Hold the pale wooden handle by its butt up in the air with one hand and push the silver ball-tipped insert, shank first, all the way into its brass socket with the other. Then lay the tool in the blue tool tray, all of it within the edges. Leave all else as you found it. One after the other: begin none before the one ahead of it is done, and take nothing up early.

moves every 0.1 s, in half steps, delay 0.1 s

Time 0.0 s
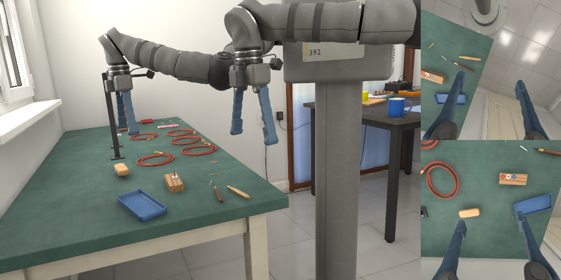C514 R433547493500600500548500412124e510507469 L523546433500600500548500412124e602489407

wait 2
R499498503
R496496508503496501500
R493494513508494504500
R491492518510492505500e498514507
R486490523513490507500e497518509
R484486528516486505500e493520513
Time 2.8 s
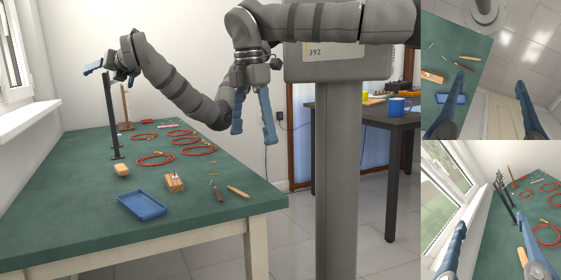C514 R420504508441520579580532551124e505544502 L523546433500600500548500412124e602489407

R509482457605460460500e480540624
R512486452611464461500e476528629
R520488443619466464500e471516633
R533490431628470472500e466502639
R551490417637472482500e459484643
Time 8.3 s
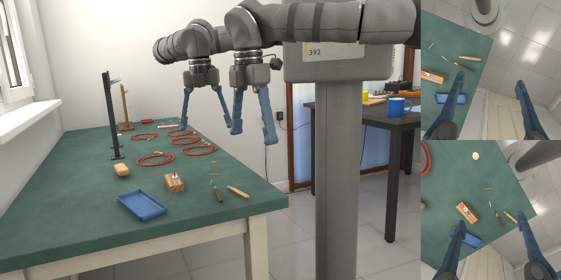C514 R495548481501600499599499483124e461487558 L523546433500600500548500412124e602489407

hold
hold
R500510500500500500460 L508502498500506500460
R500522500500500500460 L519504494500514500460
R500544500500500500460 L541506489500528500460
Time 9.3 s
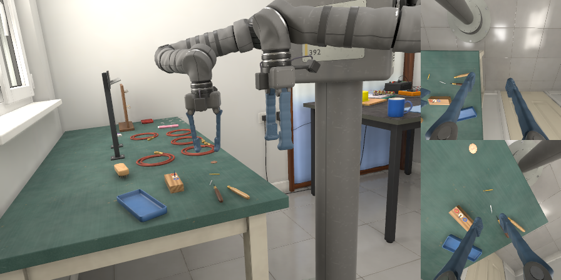C514 R495567481501600500599500483035e462494558 L540549428499600500508500400066e616495400

R501590502 L610520469501578497478e607544479
R501558502 L612520469499578498500e606542485
R500528500 L608520470499576498500e606540491
L602518472499574498500e600538498
L585514477499562498500e585530502
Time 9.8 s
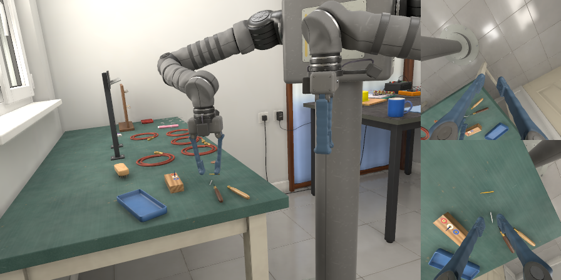C514 R495583482500600500599500483030e464501558 L564553421499600500451500413030e640506395

L568512483499548498500e566522504
L544508488499530498500e541512504
L525504492499518498500
L510502497
hold
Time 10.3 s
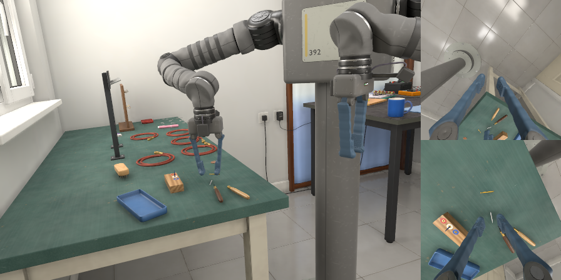C514 R495583482500600500599500483030e464501558 L576555418499600500427499431030e654511396

hold
R498506501501502502482
R500514500
R500528500
R500536500
R500536500
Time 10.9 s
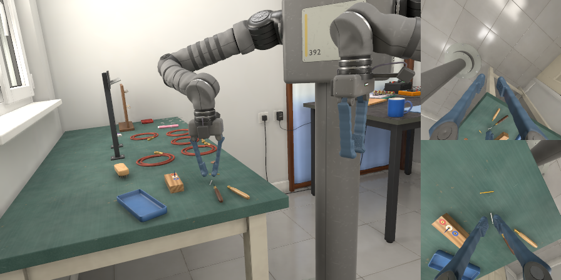C514 R495585482499600500598501482012e464503557 L576555418500600500427500431030e654511396

R500530500
R500520500
R500512500
R500508500500500500488
hold
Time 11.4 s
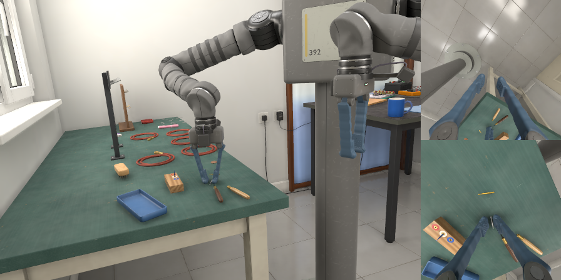C514 R495591482500600500598500482011e465505557 L576555418500600500427500431030e654511396

hold
hold
hold
hold
hold
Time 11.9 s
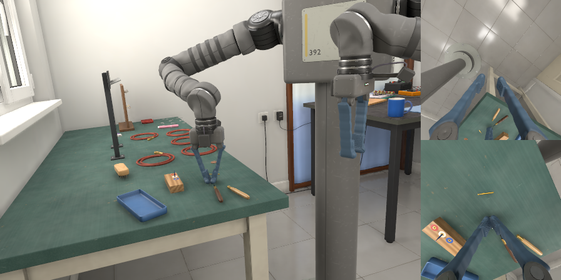C514 R495591482500600500598500482000e465505557 L576555418500600500427500431030e654511396

hold
R498512501
R498516501500496500500
R498518501500486500500
R498518501500474500500
R498518501500464500500
R496518501500460500500
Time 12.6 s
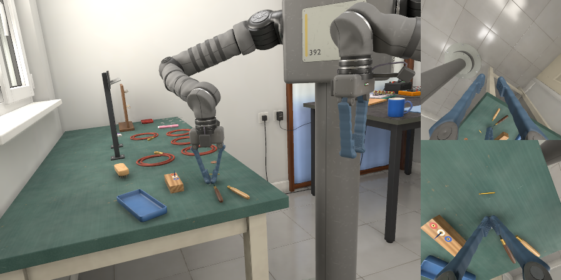C514 R495591482500600500599500489000e465505557 L576555418500600500427500431030e654511396

R496518501500460500500
R496518501500460500500e499500496
R496518499500460500500
R494518500500460500500
R496518499500460500500
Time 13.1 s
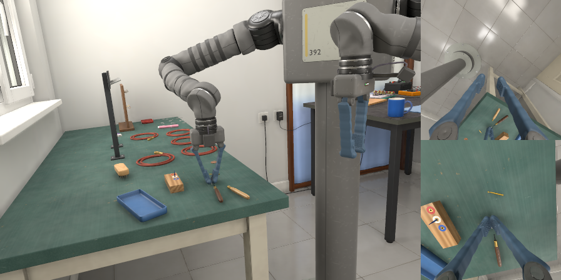C514 R495591482500600500598500518000e465504556 L576555418500600500427500431030e654511396

R496518499500460500500
R496518499500460500500
R498518501500458500500
R498518501500458500500
R498518501500460500500
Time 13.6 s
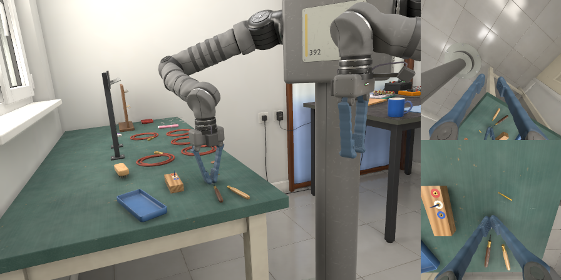C514 R495591482500600500589500546000e465504556 L576555418500600500427500431030e654511396

R498518501500460500500
R498518501500460500500
R496518501500460500500
R498518501500460500500
R498518501500460500500
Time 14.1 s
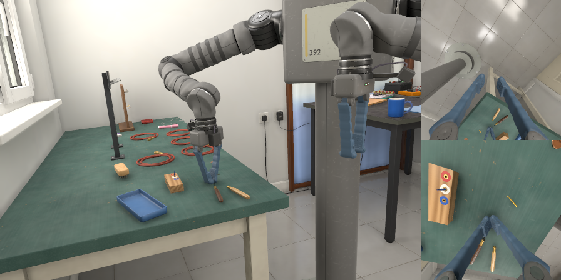C514 R495591481500600500571500571000e465504556 L576555418500600500427500431030e654511396

R496518501500458500500
R499518503500458500500
R497518503500460500500
R496518501500460500500
R496518501500460500500
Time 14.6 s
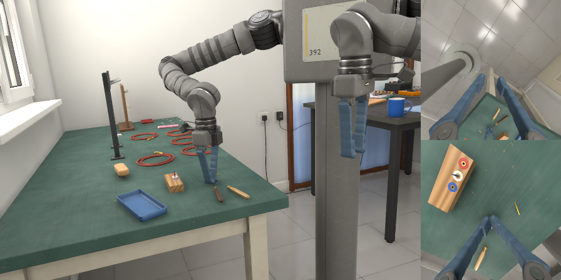C514 R495591481500600500547500588000e465504556 L576555418500600500427500431030e654511396

R496518501500458500500
R496518501500458500500
R496518501500460500500
R496518501500460500500
R496518501500460500500
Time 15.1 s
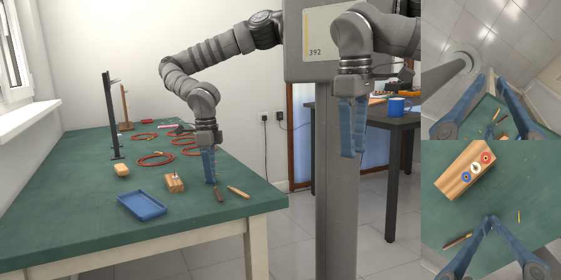C514 R495591482500600500518500598000e465504556 L576555418500600500427500431030e654511396

R496518501500460500500
R496518501500460500500
R496518501500460500500
R496518501500458500500
R496518501500458500500
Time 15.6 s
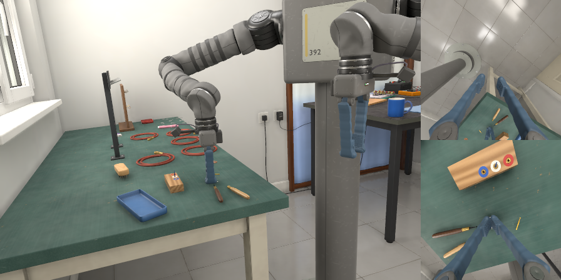C514 R495591482500600500489500599000e465505556 L576555418500600500427500431030e654511396

R496518501500460500500
R498518501500460500500
R498518501500460500500
R498518501500458500500
R496518501500460500500
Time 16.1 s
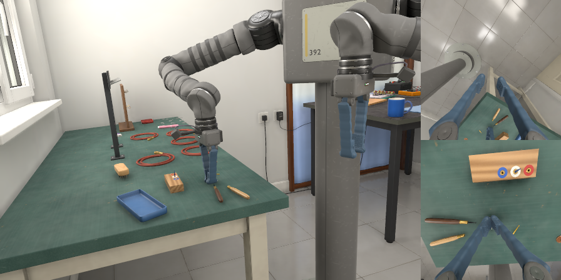C514 R495591481500600500460500591000e465505556 L576555418500600500427500431030e654511396

R497518503500460500500
R497518503500460500500
R497518503500460500500
R497518503500460500500
R497518503500460500500
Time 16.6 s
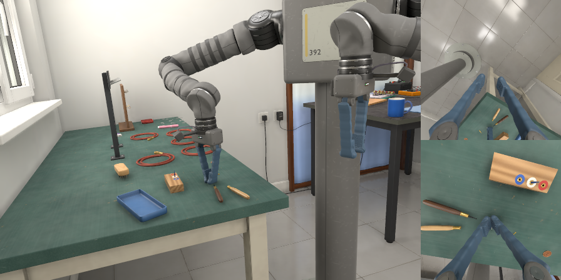C514 R495591481500600500434500575000e465505556 L576555418500600500427500431030e654511396

R497518503500458500500
R497518503500458500500
R497518503501460502500
R497518503501460502500
R497518503500460500500
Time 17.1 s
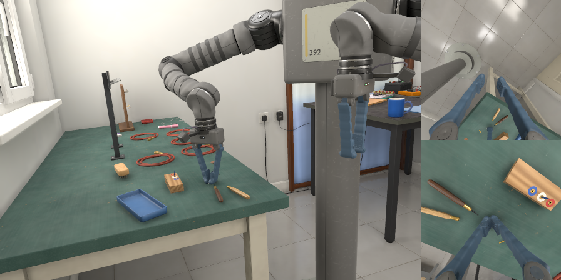C514 R495591481500600499415501552000e465505557 L576555418500600500427500431030e654511396

R497518503500462500506
R497518503500472500500
hold
hold
hold
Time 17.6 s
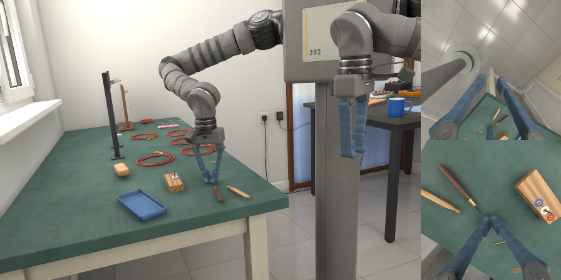C514 R495591481500600499405500531000e465505556 L576555418500600500427500431030e654511396

hold
R489520506503500501500
R489516506503508501500
R489510506501516502508
R490502507501522502500
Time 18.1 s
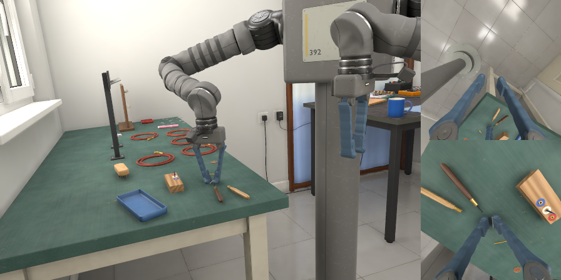C514 R496591481501600500406501533010e465505556 L576555418500600500427500431030e654511396

R490496507501522502500
R494494506
R499494503500508500500
hold
hold
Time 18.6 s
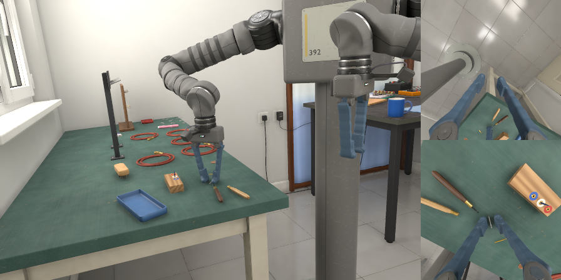C514 R495590482500600500410500544018e465504557 L576555418500600500427500431030e654511396

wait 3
R502502499500498500494
R502506499500496500500
R502510499
R502510499500494500500
hold
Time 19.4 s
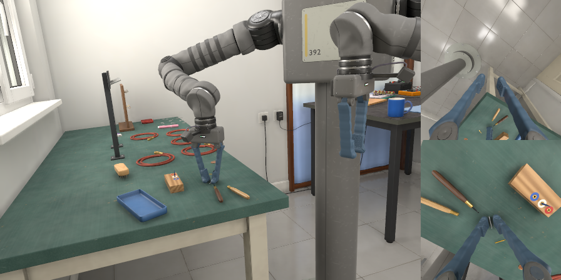C514 R495591482500600500409500542012e465504557 L576555418500600500427500431030e654511396

R502508499500498500494
R502508499500500500494
R500506500500500500495
hold
hold
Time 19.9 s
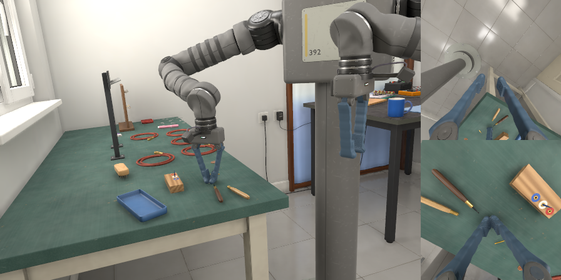C514 R495591482500600500409500541000e465505557 L576555418500600500427500431030e654511396

hold
R504506499
R506506498
R511508496
R518508492
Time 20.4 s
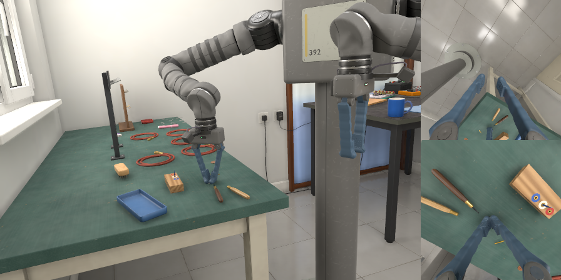C514 R495591482500600500409500541000e465505556 L576555418500600500427500431030e654511396

R528508489
R532508488
R538508486
R539508483
R536508482
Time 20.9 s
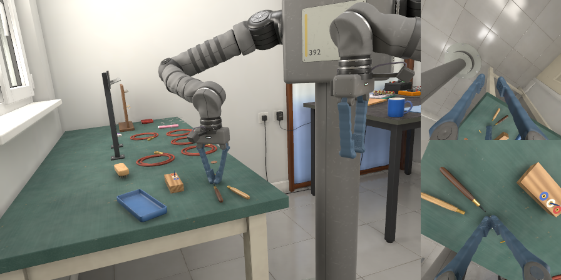C514 R499591480499600500409499541000e465507553 L576555418500600500427500431030e654511396

R537508484
R537508484
R535508485
R537508484
R534508483
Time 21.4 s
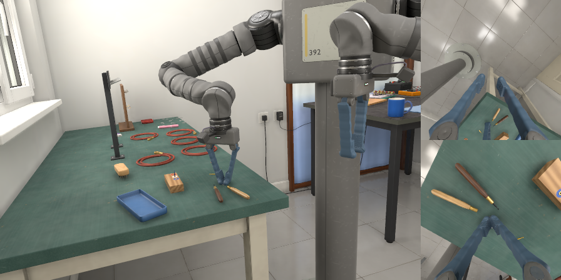C514 R506591477500600500409500541000e466509548 L576555418500600500427500431030e654511396

R535510485
R536508482
R535508485
R533508485
R533508485
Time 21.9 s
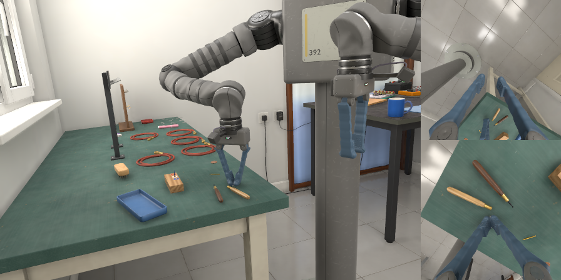C514 R514591473500600500409500541000e467512541 L576555418500600500427500431030e654511396

R537508484
R532508483
R534508483
R536508482
R534508483
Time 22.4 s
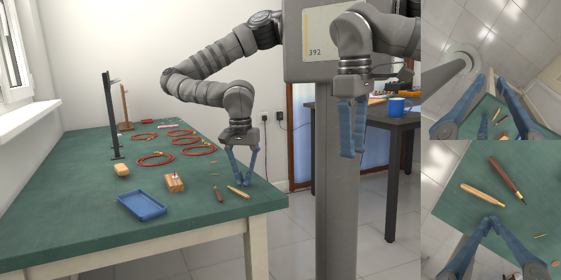C514 R520591471500600500409500541000e468515535 L576555418500600500427500431030e654511396

R531508484
R535510485
R531508484
R532508483
R533508485499500498500
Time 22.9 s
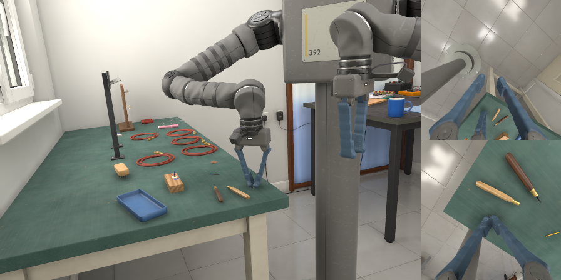C514 R527591468499600500409499541000e471517528 L576555418500600500427500431030e654511396

R535508485
R529508487
R522508489
R514508491
hold
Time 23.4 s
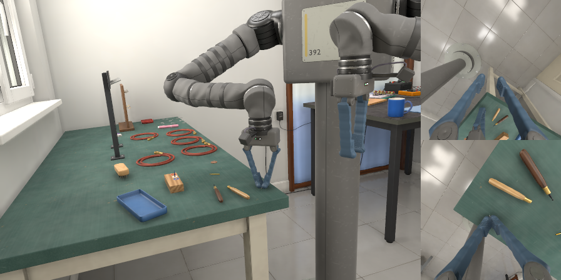C514 R533591465500600500409500541000e473519522 L576555418500600500427500431030e654511396

R505508496500500500512
hold
hold
hold
hold
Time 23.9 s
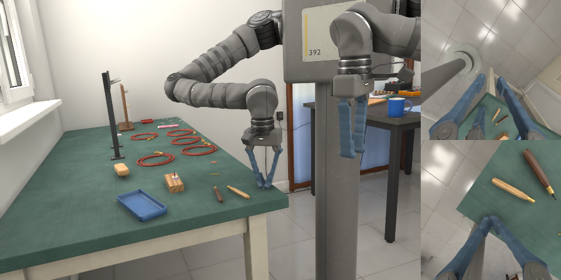C514 R534591465499600500409499541000e474519521 L576555418500600500427500431030e654511396

hold
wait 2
R503508497
R502506499
R502502499
R502498499
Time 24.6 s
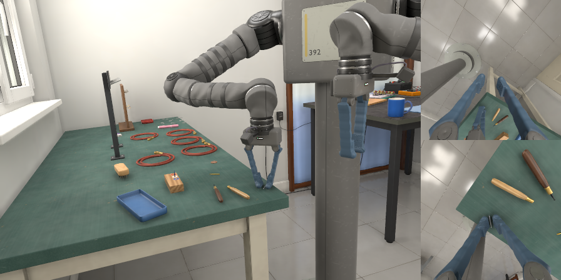C514 R534591465500600500409500541010e473519521 L576555418500600500427500431030e654511396

R502496499
hold
R497496499 L500500500
hold
hold
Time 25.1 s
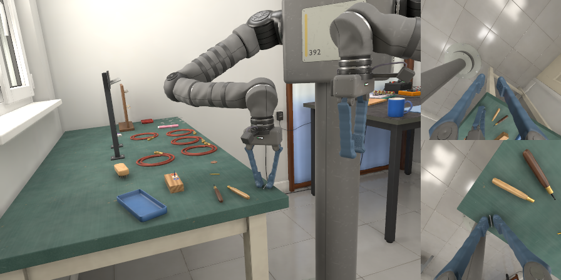C514 R534590464500600500409500541012e473519521 L576555418500600500427500431030e654511396

hold
R498488501 L499502503500506500500
R498476501500498500500 L496504508500514500500
R495466497500492500500 L492506515500528500500
R491464492500484500532 L488510523500542500500
R482472483500470500500 L484516530500558500500e473534515
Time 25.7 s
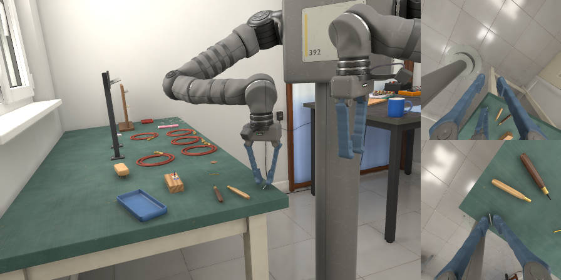C514 R534587464500600500408500539012e472517521 L575556419500600500422500437030e653512396

R474484477500456500500 L480518538500570500500e467542521
R464490467500442500500 L480520542500576500500e466536519
R459492463500432500500 L478520543500578500500e467526515
R454492460500424500500 L478522543500578500500e468516510
R454492460500422500500 L480522542500576500500e470514512
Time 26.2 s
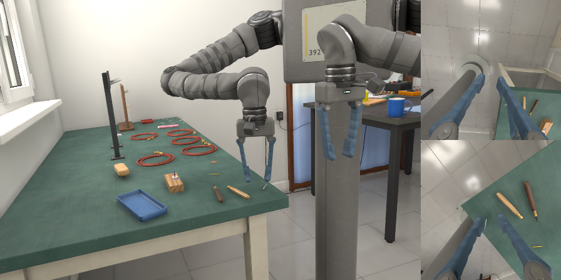C514 R528583459500600500400500505044e471514520 L571559427500600500401500484030e646519400

R457494463500428500500 L480518538500570500500
R464494467500438500500 L485516532500562500500
R474496477500454500500 L487512525500546500500
R483496485500470500500 L491508518500532500500
R491498492498484501500 Le494502502
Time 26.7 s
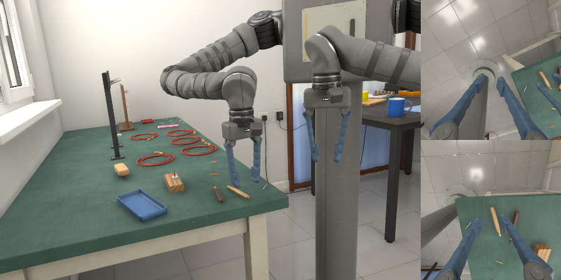C514 R519581451500600501410501456044e471513519 L567563435500600500406500534030e640522403

R494500495
L500500500501502502500
R500500500500500500500
hold
hold
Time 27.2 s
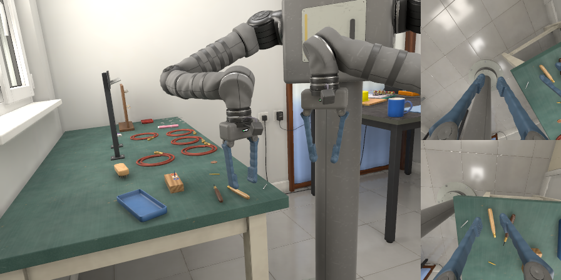C514 R518581450500600500414500450044e471513520 L567564436500600500409500542030e640523403

R500508500500500500480
R500516500
R500530500
R500538500
R500540500
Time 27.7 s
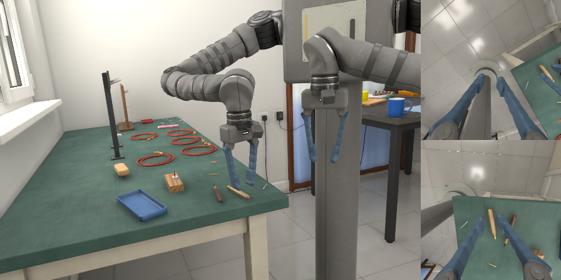C514 R518583450500600500414500450024e472514520 L567564436500600500409500541030e640523403

R500538500
R498528501
R498518501500500500476
hold
R500508500
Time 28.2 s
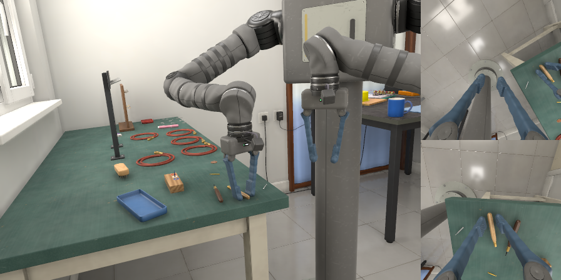C514 R518590450500600500414500449024e473518521 L567564436500600500409500541030e640523403

hold
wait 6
R501504502
R501500502
R501496502
R500484500
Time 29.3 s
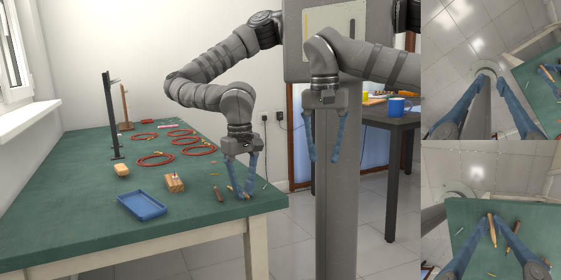C514 R518591450500600500414500449010e473518521 L567564436500600500409500541030e640523403

R500472500 L498502501
R496454499499506498500 L492504507
R492442501499512496500 L482506516
R480438498499522490500 L462512533
R472442498499534484500 L442518548
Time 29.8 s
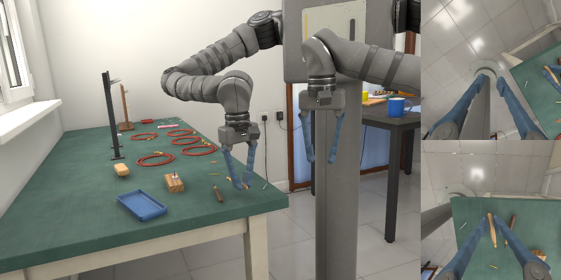C514 R517582450502600499412501453010e471514521 L565565438500600500409500541030e638524404

R460452498497550478500 L419526568e406520542
R449460499498562473500 L404532581e393528559
R444466497497570470500 L398542587e395538578
R440466496496572468500 L401550584e406546588
R440466496494572468500 L416560573e428552592
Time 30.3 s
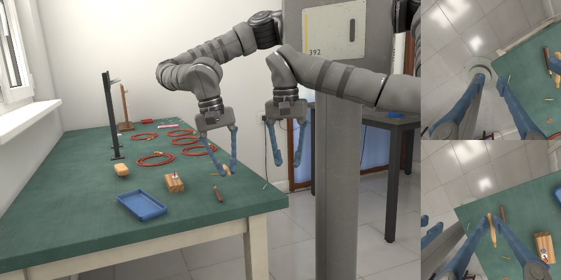C514 R507572450519598493402518494010e466508531 L546572454501600500409501541030e619528414

R440466496495572470500 L433564559e454554586
R440466496495572470500 L456554539e476544564
R440468496495572470500 L475536521e490530541
R444470497495568472500 L490518507e498516520
R450472495496560474500 Le502508508
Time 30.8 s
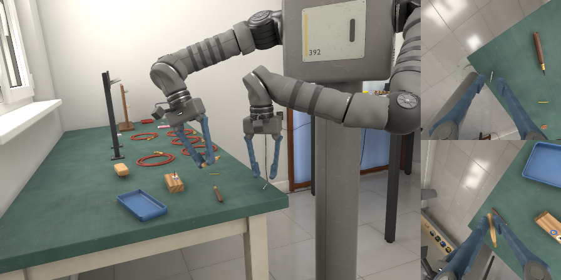C514 R494565449532591475420540544010e463503547 L534583464501600500409500541030e608537430

R461478498496546480500
R472484496498532486500 L500500500500500500500
R485492499498518492500
hold
R498500501500502500500
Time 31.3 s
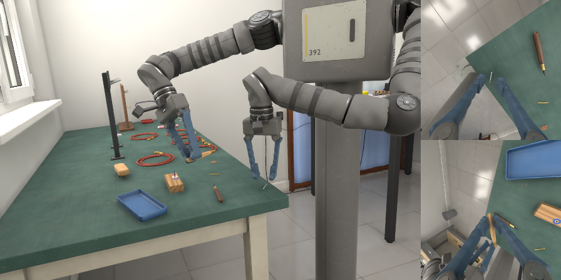C514 R487561448535586464441550563010e463500555 L534583464500600500409500541030e608538430

hold
hold
hold
L500506500500502500482
L500516500500504500500
L500528500500506500500
